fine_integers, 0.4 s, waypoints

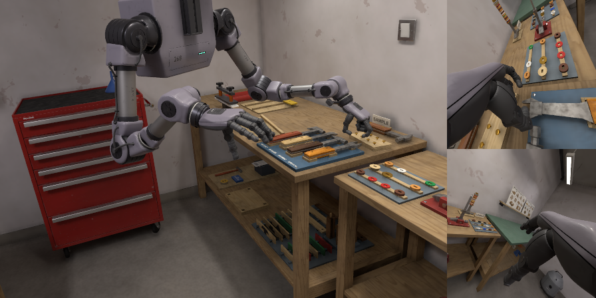R 493 -250 276, 53 18 -83, 82 13 56, 96, tips 15 -12 123, 26 105 124, 5 106 125, -16 106 122, -40 102 103. L 517 456 70, -1 -1 -100, -100 0 1, 27, tips 16 -17 109, 24 -75 110, 5 -43 74, -11 -40 66, -27 -37 59. Base. Camera 987 -949 606, -60 71 -36, 78 61 -8
49341,-25005,27607,17477,21068,7177,9600,1503,-1206,12306,2592,10543,12444,500,10634,12532,-1610,10619,12174,-3972,10203,10318,51679,45555,6952,22115,-22176,0,2698,1575,-1731,10855,2350,-7537,10976,500,-4319,7415,-1132,-4016,6578,-2701,-3740,5906,0,0,0

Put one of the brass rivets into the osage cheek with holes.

49359,-25018,27614,17480,21074,7176,9600,1499,-1202,12307,2592,10539,12445,500,10631,12533,-1610,10615,12175,-3972,10200,10320,59067,56260,4986,25066,-18906,51,2764,1537,-1703,10847,2330,-7529,10974,500,-4323,7466,-1152,-4030,6575,-2754,-3739,5889,-4,7,1
